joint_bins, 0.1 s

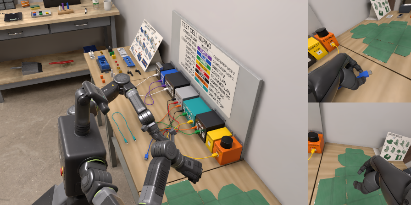R joints 151 77 -106 126 -94 92 -98, 420 -320 241, 13 22 -97, 86 -51 0, 11, tips 15 28 124, 15 66 126, 7 43 74, -10 40 66, -21 40 59. L joints 105 34 -98 121 70 -43 71, 406 -46 63, -25 -37 -90, -82 57 0, 4, tips 17 -32 124, 18 -57 126, 7 -45 63, -10 -43 56, -22 -42 51. Torso joints 187. Base. Camera 5 -1004 1183, 28 75 -59, 94 -35 0

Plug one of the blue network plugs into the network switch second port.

128 127 128 128 128 128 129 31 128 128 128 128 128 128 128 128 128 128 128 128 128 128 128 128 129 128 128 128 128 127 0 128 128 128 127 126 129 128 128 128 128 128 128 128 128 128 128 128 110 128
